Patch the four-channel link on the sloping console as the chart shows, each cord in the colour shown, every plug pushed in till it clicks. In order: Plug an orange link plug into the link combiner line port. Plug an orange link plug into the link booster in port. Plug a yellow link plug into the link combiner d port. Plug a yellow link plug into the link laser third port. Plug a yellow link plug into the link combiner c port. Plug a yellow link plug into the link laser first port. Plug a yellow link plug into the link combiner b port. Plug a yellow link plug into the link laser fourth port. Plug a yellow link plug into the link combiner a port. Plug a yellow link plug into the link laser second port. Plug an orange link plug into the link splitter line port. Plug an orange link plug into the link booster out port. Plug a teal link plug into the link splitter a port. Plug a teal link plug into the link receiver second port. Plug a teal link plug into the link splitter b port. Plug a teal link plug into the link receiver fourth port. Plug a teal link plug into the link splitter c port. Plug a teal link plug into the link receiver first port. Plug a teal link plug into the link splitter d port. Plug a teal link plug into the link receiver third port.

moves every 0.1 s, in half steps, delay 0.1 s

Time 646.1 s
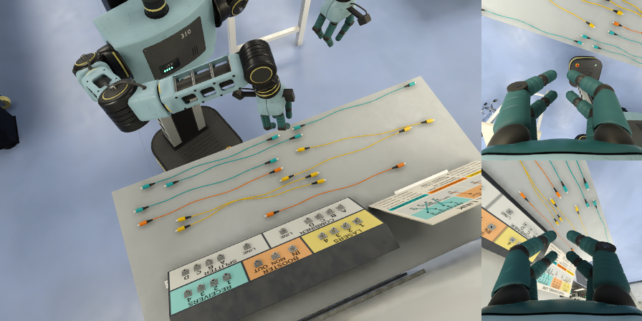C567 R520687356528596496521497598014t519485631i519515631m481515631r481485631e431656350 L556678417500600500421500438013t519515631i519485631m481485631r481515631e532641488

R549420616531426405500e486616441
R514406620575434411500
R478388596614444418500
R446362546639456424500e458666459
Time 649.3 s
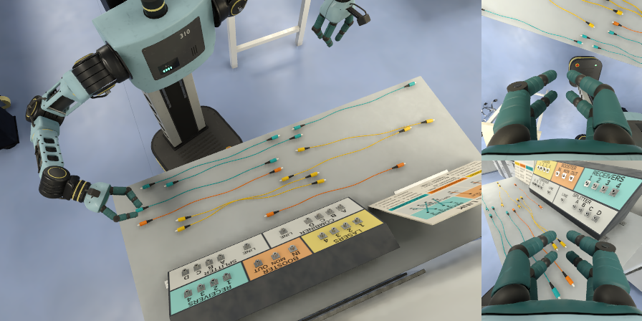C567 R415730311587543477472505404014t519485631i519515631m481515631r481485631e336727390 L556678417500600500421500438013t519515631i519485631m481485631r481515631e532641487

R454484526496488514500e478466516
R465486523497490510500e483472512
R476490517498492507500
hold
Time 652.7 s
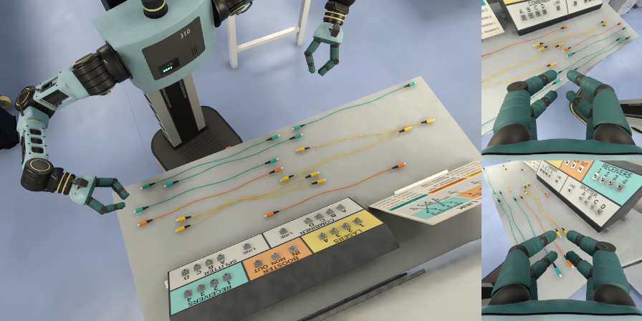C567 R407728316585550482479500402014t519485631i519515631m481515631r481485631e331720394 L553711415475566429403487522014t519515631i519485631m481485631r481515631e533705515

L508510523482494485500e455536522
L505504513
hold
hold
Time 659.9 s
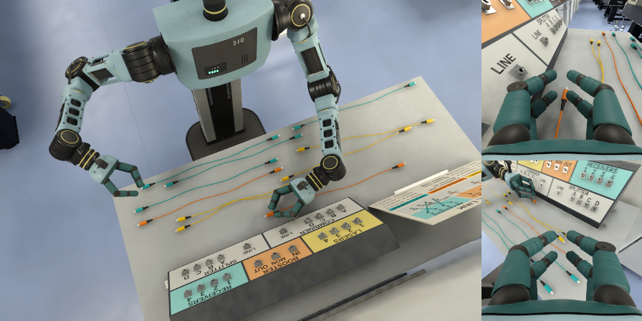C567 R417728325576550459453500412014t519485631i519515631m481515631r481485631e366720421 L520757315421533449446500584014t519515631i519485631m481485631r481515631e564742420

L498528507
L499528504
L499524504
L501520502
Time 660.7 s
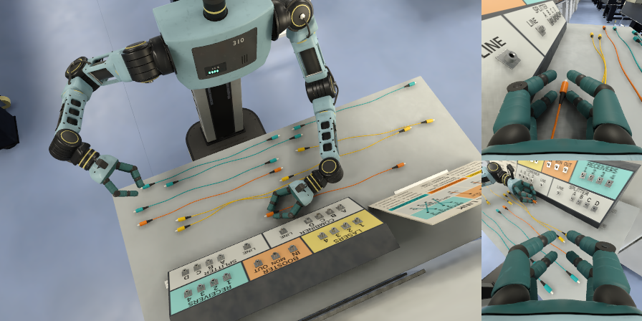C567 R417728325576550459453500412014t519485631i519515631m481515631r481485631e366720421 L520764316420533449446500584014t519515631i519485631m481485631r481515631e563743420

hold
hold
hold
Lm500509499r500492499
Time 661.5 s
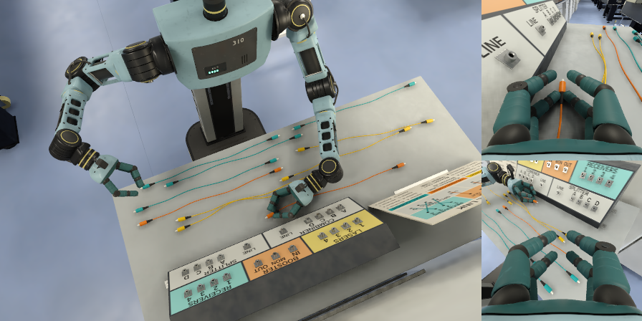C567 R417728325576550459453500412014t519485631i519515631m481515631r481485631e366720421 L520764316420533449446500584014t519515631i519485631m481491630r481510630e563743420

Lm498508496r498492496
Lm498508497r498493497
Lm498508497r498493497
Lm498508497r498493497
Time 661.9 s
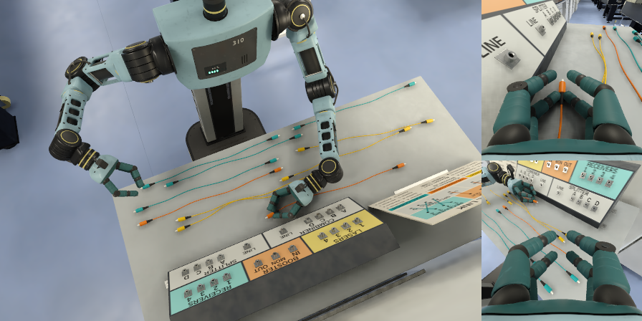C567 R417728325576550459453500412014t519485631i519515631m481515631r481485631e366720421 L520764316420533449446500584014t519515631i519485631m481491629r481510630e563743420

Lm498508496r498493497
hold
hold
L499482511
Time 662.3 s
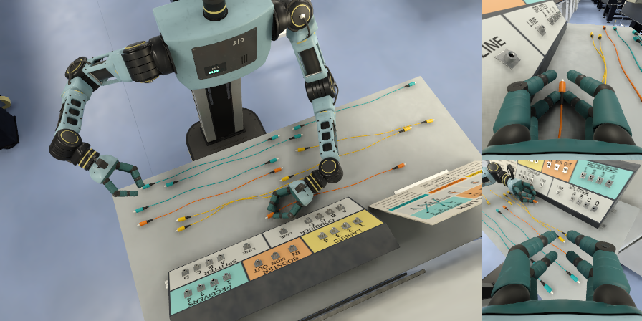C567 R417728325576550459453500412014t519485631i519515631m481515631r481485631e366720421 L520764316420533449446500584014t519515631i519485631m481491629r481510630e563743420

L496460520502498499500
L490424531508488497500
L483398538515474495500
L481392536524456490500
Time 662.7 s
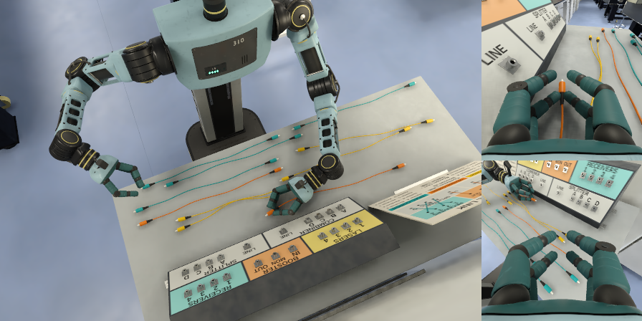C567 R417728325576550459453500412014t519485631i519515631m481515631r481485631e366720421 L519759318422534448445499583014t519515631i519485631m481491629r481510630e565743423

L483400529530442488500
L486412520535430486500
L489420510536424488500
L492424503538420487500
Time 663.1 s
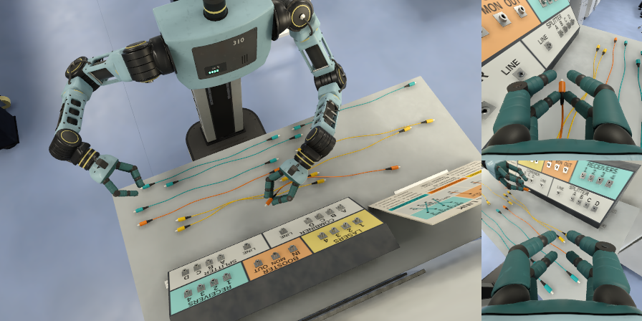C567 R417728325577550459453500412014t519485631i519515631m481515631r481485631e366720421 L517744323441549436424493564014t519515631i519485631m481491629r481510630e571741427

L496430499537418485500
L497436497539418484500
L500442494541418484500
L501456485542420486500
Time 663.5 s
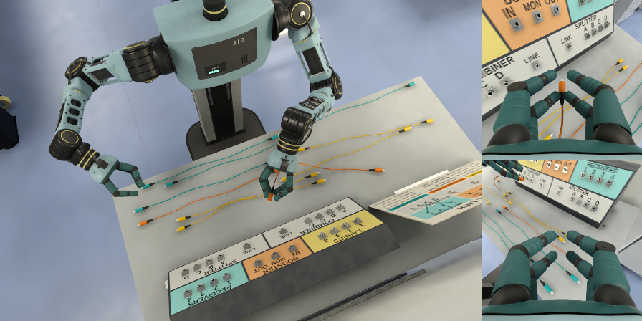C567 R417728325576550459453500412014t519485631i519515631m481515631r481485631e366720421 L516733322476567430403490524014t519515631i519485631m481491629r481510630e565738414

L503474473542422486500
L513512451539434491500
L521548431534446495500
L523564431525464500500
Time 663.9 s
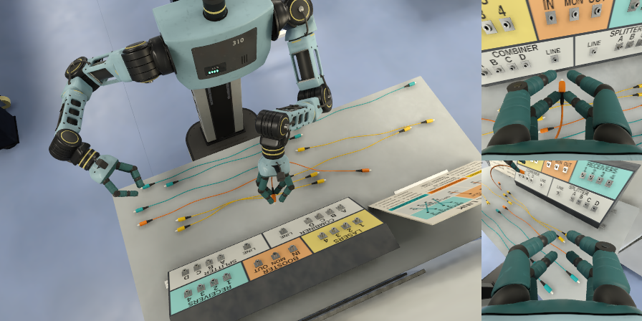C567 R417728325576550459453500412014t519485631i519515631m481515631r481485631e366720421 L518729318509582444402497480014t519515631i519485631m481491629r481510630e552728397

L521560444517478500500
L514540468509488501500
hold
hold
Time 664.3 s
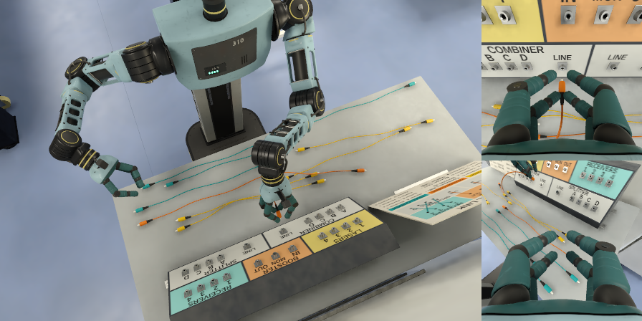C567 R417728325576550459453500412014t519485631i519515631m481515631r481485631e366720421 L521738308518588456407500463014t519515631i519485631m481491629r481510630e545723392

hold
hold
hold
hold
L502506495503502501500
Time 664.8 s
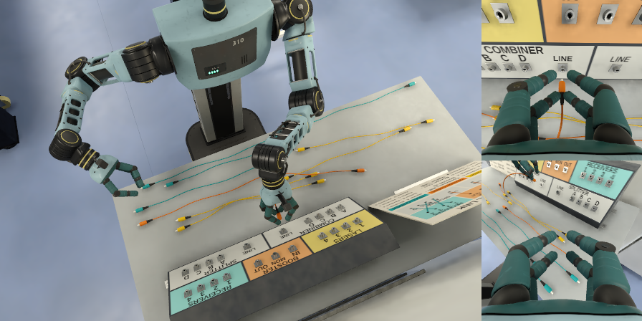C567 R417728325576550459453500412014t519485631i519515631m481515631r481485631e366720421 L521739307518588457407500463014t519515631i519485631m481491629r481510630e545723392

L505512490503502503500
L507518483505502502500
L508518480505502502500
L509518482
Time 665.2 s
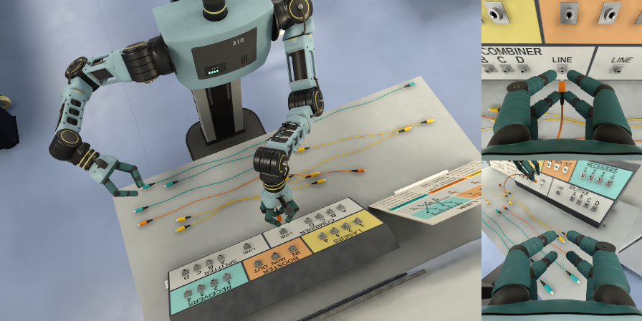C567 R417728325576550459453500412014t519485631i519515631m481515631r481485631e366720421 L522741306516589458407500463014t519515631i519485631m481491629r481510630e545722391

L507514485501500502500
L506514487
L507512489
L506514487
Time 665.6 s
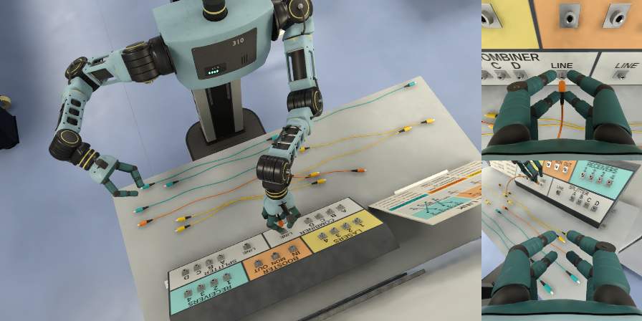C567 R417728325576550459453500412014t519485631i519515631m481515631r481485631e366720421 L523743303516590460407500464014t519515631i519485631m481491629r481510630e544721390

L508516487
L510516486
L509518484
L512518485
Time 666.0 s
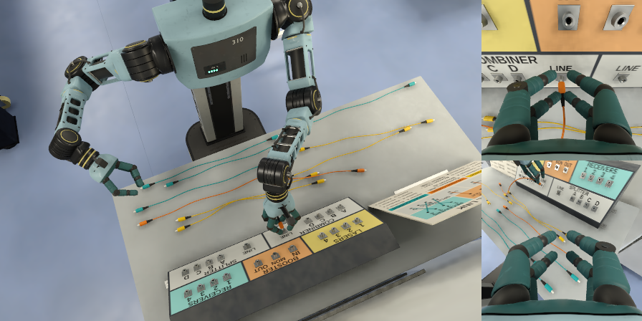C567 R416728326577550459453500412014t519485631i519515631m481515631r481485631e366720421 L523745301515590460407500464014t519515631i519485631m481492628r481511629e543720390

L510516486m500506498
L509514489
Lm500507498
L505506496
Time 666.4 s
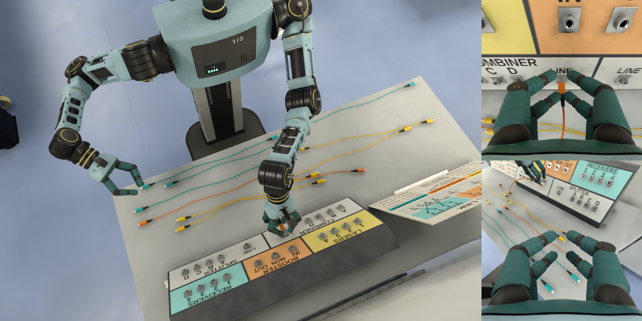C567 R416728326577550459453500412014t519485631i519515631m481515631r481485631e366720421 L523746300515590460407500464014t519515631i519485631m481492628r481511629e542719390

L503500503
L502500506
hold
L501500504
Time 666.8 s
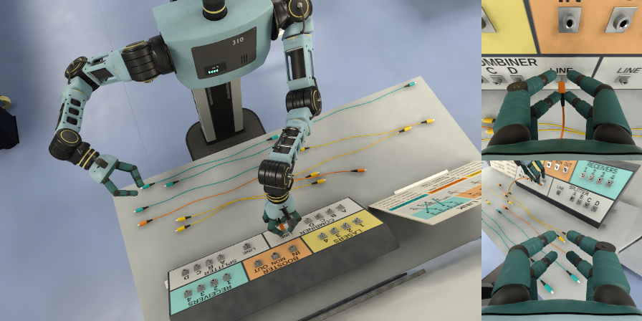C567 R417728325577550459453500412014t519485631i519515631m481515631r481485631e366720421 L523745301515590460407500464014t519515631i519485631m481492628r481511629e543720390

hold
hold
R520500508500494500500e506514494 Lm500506498r500494498
R543502515499488498500e510524486 L502496506m500502499r500498499
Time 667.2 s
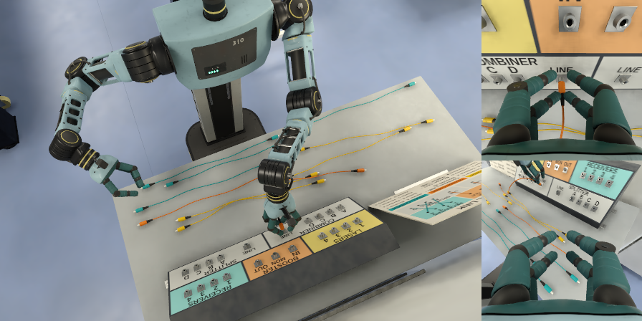C567 R417728325577550459453500412014t519485631i519515631m481515631r481485631e366720421 L523745301515590460407500464014t519515631i519485631m481491629r481511629e543720390

R580504523499476496500e505522473 L497476516t500501500i500499500m500499500r500501500e508496499
R610506532499464496500 L490452533497502499500t500503500i500497500m500497500r500503500e515498501
R636506538499454496500 L478414558493514498500t500503500
R650508541500446494500 L476388583486530496500m500496501r500503501
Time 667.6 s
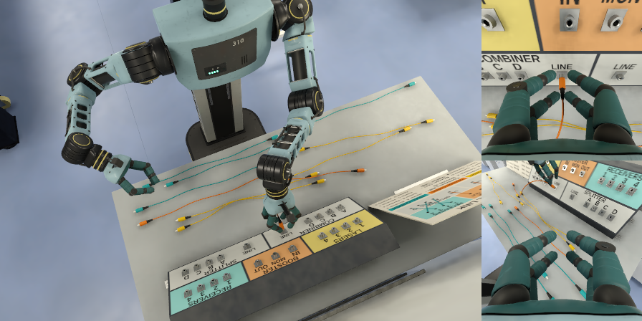C567 R430729328582548470466501406014t519485631i519515631m481515631r481485631e367723418 L523741303516590459407500464017t519517631i519484631m481490629r481513630e544720390

R659510542500442494500 L506378595480548496500m500495502r500503501
R661510542500442494500 L543384599476560498500m500495502r500503501
R654508542500446494500e491444359 L582400590478562499500m500496501r500503501
R644508543500452494500 L605418582481560500500m500497501e619506563
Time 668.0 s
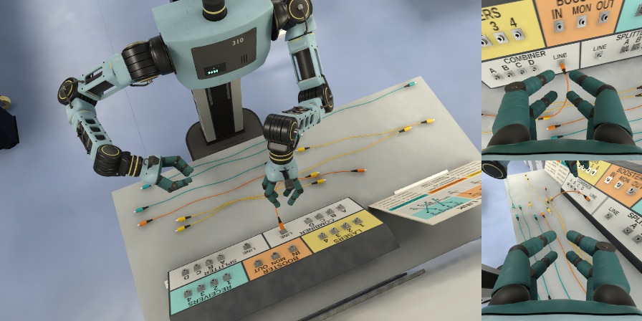C567 R456730335589545498497501400014t519485631i519515631m481515631r481485631e364720401 L524722317504584446401498489020t519518631i519482631m481485630r481516630e553724395

R633510543501462496500e518446369 L620432573485556501500e636482574
R625512543501470496500e546508395 L627436568485552501500e634472583
R627512549501478496500e570562421 L634438568488552502500
R639510558500484494500 L642436569486554503500e601468590
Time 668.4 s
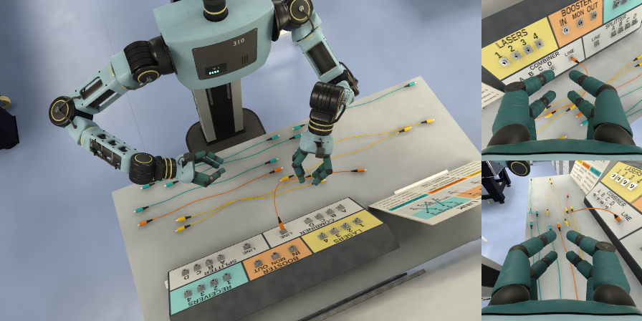C567 R478732342589543518519502402014t519485631i519515631m481515631r481485631e366712379 L542711328486578439402498520020t519518631i519482631m481483631r481517631e573724406

R649510569500490494500 L649436569487556505500e588464590
R651510577500500494500 L651436568487554505500e575458582
R650510584500510494500 L639440564487550505500e563452571
R646510587500518494500 L609450553489540504500e546458552
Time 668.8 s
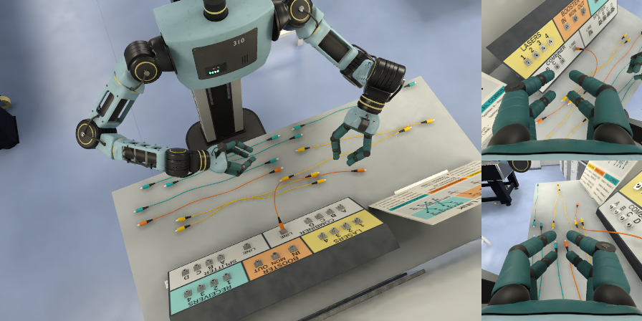C567 R498734351589540523524502403014t519485631i519515631m481515631r481485631e381726370 L562703338469575441411499545020t519518631i519482631m481483631r481517631e588719420

R643510590499524492500e621588502 L577464539491528503500
R643510590499526492500e637596529 L541478522
R643510590499528492500
R643512588499524492500 L506494504499502498500
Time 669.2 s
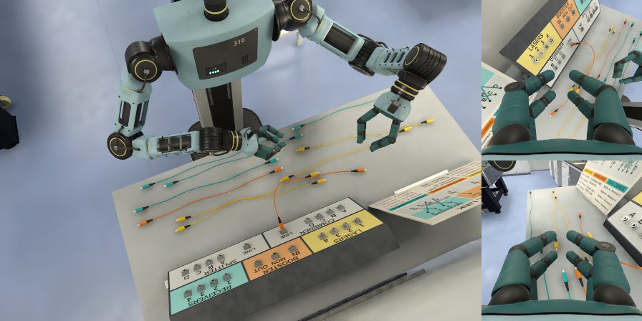C567 R522737364592538513514501401014t519485631i519515631m481515631r481485631e400740368 L577696345457571444421500561020t519518631i519482631m481483631r481517631e594713427

R638522581499520492500 L499498503
R625538573497514492500
R601552558498508494500
R562560538
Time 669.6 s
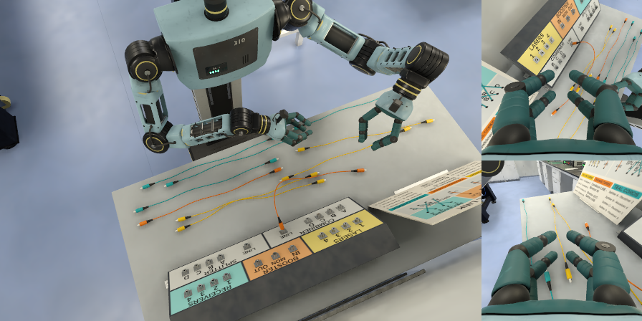C567 R548742378594534502502500400014t519485631i519515631m481515631r481485631e423751380 L578696345457571444421500562020t519518631i519482631m481483631r481517631e594713427

R528556520
R507538508
hold
hold
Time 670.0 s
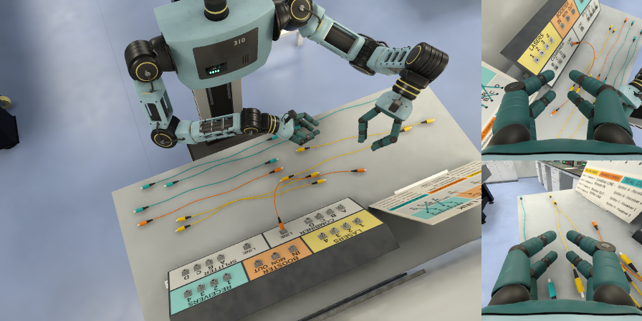C567 R553750382595533501501500400014t519485631i519515631m481515631r481485631e428753386 L578696345457571444421500562020t519518631i519482631m481483631r481517631e594713427

hold
R498500501
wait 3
R497498499 L494498500
hold
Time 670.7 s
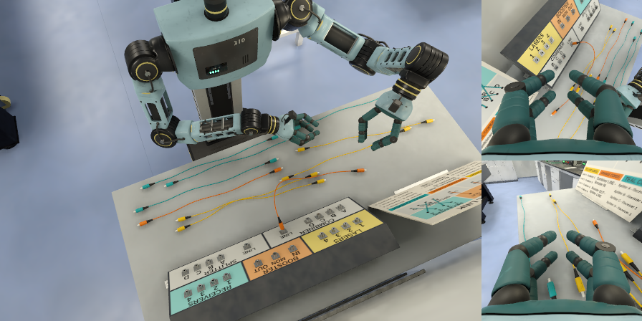C567 R553750382594533501501500400014t519485631i519515631m481515631r481485631e428754386 L578696345457571444421500562020t519518631i519482631m481483631r481517631e594713427

hold
hold
R496500501
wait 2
B500505500
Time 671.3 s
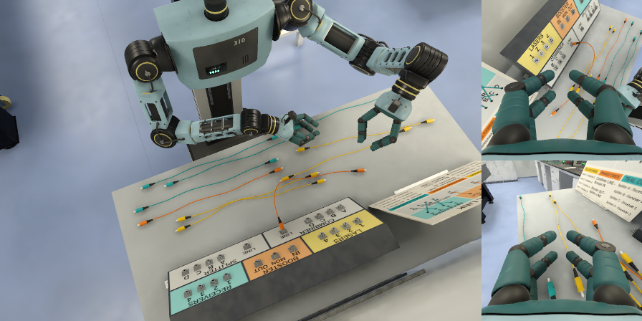C567 R553750381594533501501500400014t519485631i519515631m481515631r481485631e428754386 L577696345457571444421500562020t519518631i519482631m481483631r481517631e594713427

B500516500
B499530500
B499541500
B499545500
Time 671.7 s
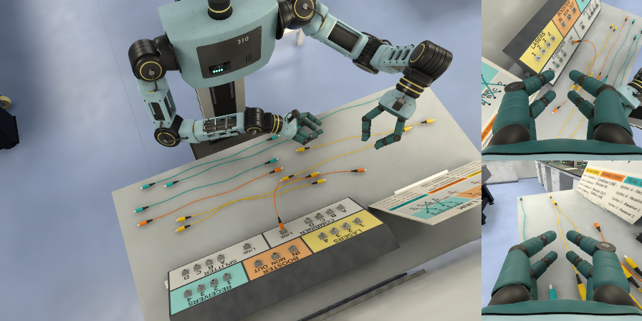C567 R556750383595532501501500400014t519485631i519515631m481515631r481485631e434754388 L580695346457571444421501562020t519518631i519482631m481483631r481517631e600713429

B499541500
B499531500
B499516500
hold
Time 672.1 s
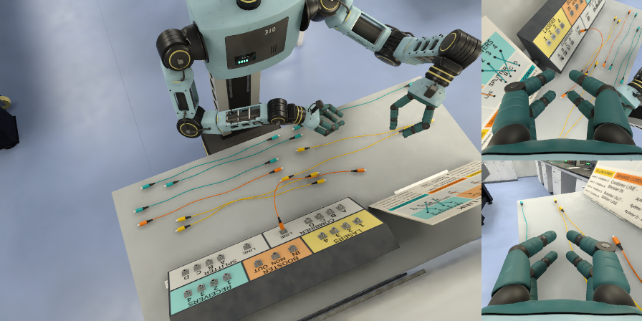C567 R575751391594533501501500400014t519485631i519515631m481515631r481485631e449754395 L600696354456570444421500562020t519518631i519482631m481483631r481517631e616713436

hold
hold
hold
hold
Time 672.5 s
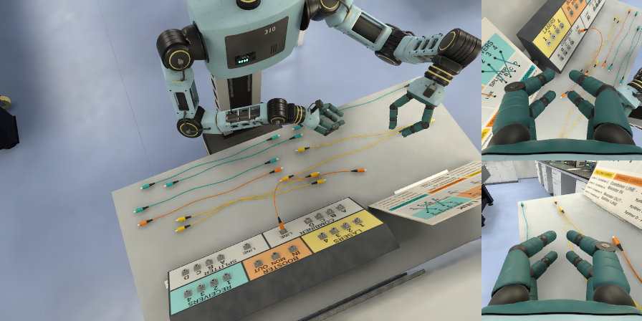C567 R575750391595532501501500400014t519485631i519515631m481515631r481485631e450754396 L599695354457571444421501562020t519518631i519482631m481483631r481517631e617713437

hold
hold
hold
hold
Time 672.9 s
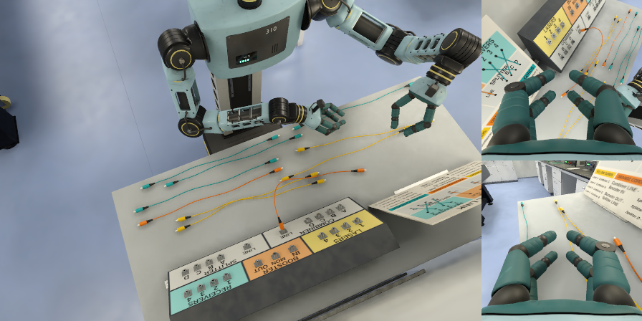C567 R576750391594533501501500400014t519485631i519515631m481515631r481485631e450754396 L600696355457571444421500562020t519518631i519482631m481483631r481517631e617713437

hold
R506492481
R514486455
R529476414500498500500
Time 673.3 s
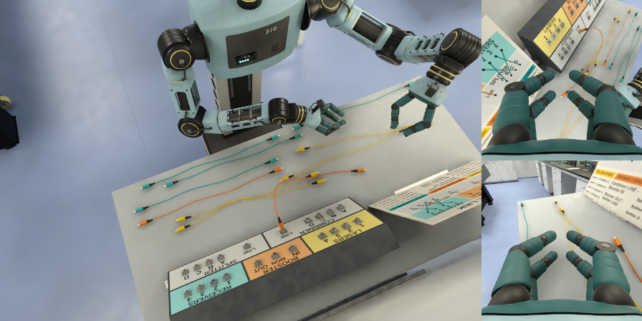C567 R576750391594533501501500400014t519485631i519515631m481515631r481485631e451753395 L600696355457571444421500562020t519518631i519482631m481483631r481517631e617713437

R540468378500496500500
R551462349
R554466337500496500500
R548502352
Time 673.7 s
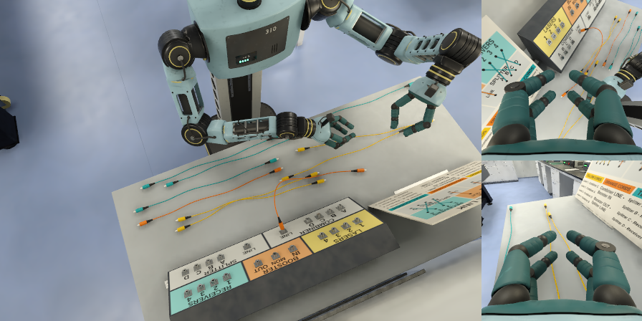C567 R582746374594533503503500400014t519485631i519515631m481515631r481485631e457747382 L600696355457571444421501562020t519518631i519482631m481483631r481517631e617713437

R537542379499498498500
R522570423
R507574459
R501552485
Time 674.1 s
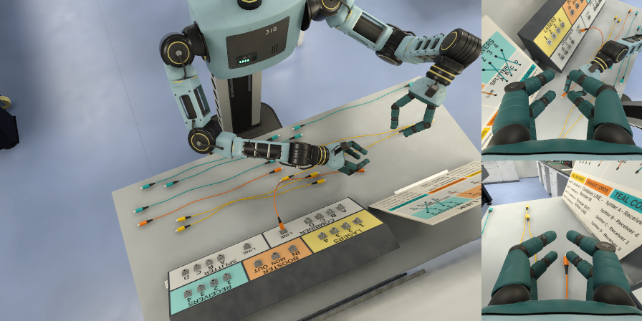C567 R590750353594533505505500400014t519485631i519515631m481515631r481485631e464738373 L600696355457571444421500562020t519518631i519482631m481483631r481517631e617713437

R497530497500502500500
hold
hold
hold
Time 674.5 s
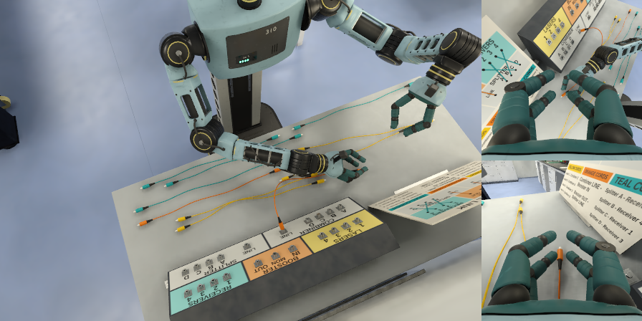C567 R590757351595532504505500400014t519485631i519515631m481515631r481485631e465739374 L600696355457571444421501562020t519518631i519482631m481483631r481517631e617713437

hold
R501512504e506496498
R505526507
R505532507
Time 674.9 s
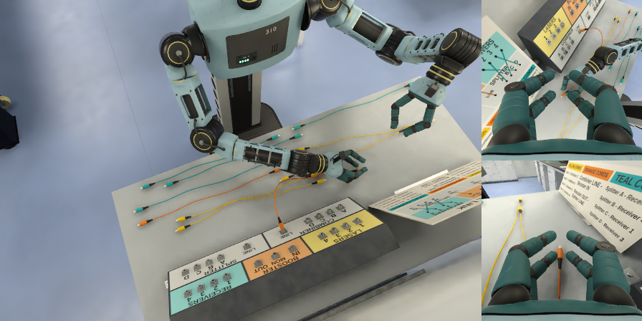C567 R590758351594533504504500400014t519485631i519515631m481515631r481485631e465739374 L600696355457571444421500562020t519518631i519482631m481483631r481517631e617713437

R502530506
R499524504
R499518503
R498512501
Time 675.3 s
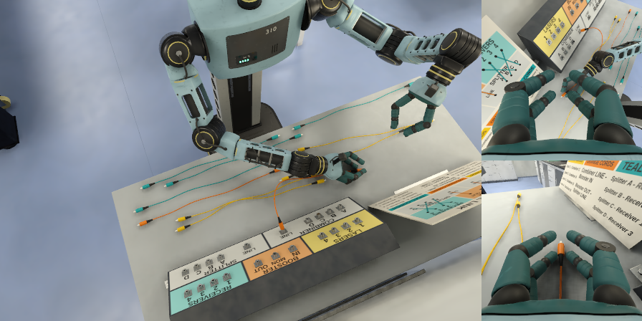C567 R591763352594533504504500400014t519485631i519515631m481515631r481485631e467739375 L600696355457571444421500562020t519518631i519482631m481483631r481517631e617713437

hold
hold
Rm500501500
Rr500499500
hold
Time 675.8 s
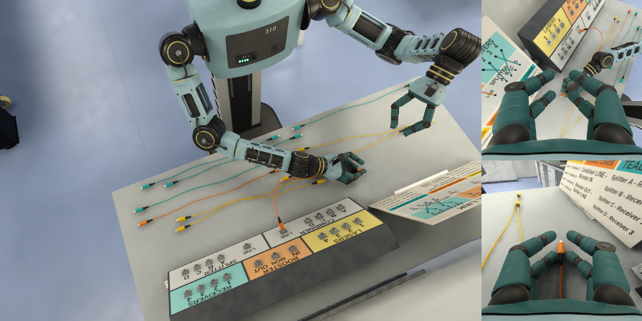C567 R591764352595532504504500400014t519485631i519515631m481514631r481485631e467740375 L600696355457571444421500562020t519518631i519482631m481483631r481517631e617713437

Rm500484494r500516494
hold
Rm500487495r500514494
Rm499493497r499508497
Rm499493497r498508497
Rm499493497r498507497
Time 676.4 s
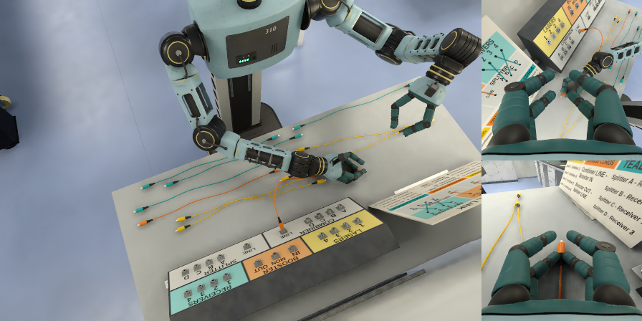C567 R591764352595532504504500400014t519485631i519515631m481509629r481489630e467740376 L600696355457571444421501562020t519518631i519482631m481483631r481517631e617713437

Rm499493497r498506497
Rm499494497r497506498
Rm499494497r497505498
Rm499495498r497504499
Rm499495498r497504499
Rm499495498r496503499
Rm499495498r496502499
Rm499496498r496502499
R497502503m499496499r496501500
R496486506m499497499r496501500
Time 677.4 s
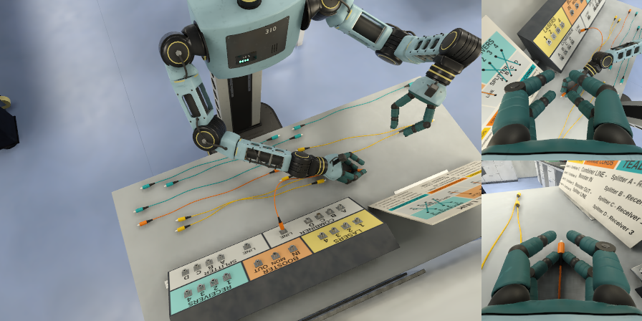C567 R591764352595532504504500400014t519485631i519515631m481509629r481488630e467740376 L600696355457571444421500562020t519518631i519482631m481483631r481517631e617713437

R492464507m499497499r496501500
R477430502501506504500m500495498r496503499
R458402494503514509500m500494498r495504499
R431392473507526514500m500494497r495504498
